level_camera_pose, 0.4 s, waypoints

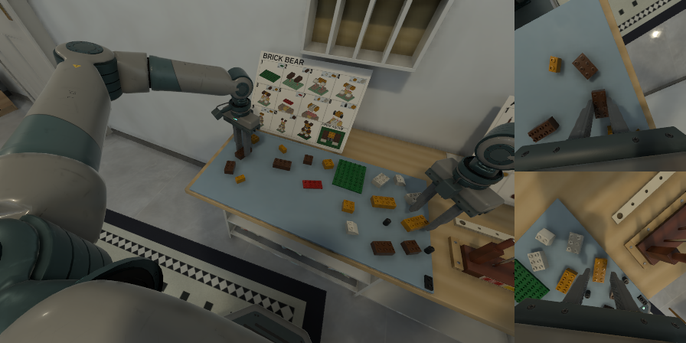R 454 515 285, 0 100 0, 25 0 -97, 48. L -54 544 585, 0 100 0, -75 0 66, 30. Camera 574, 0 75 66, 100 0 0
R614629321500600500525500403048 L487636396500600500425500566030

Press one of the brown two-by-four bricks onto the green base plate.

L500628391500600499439501579000
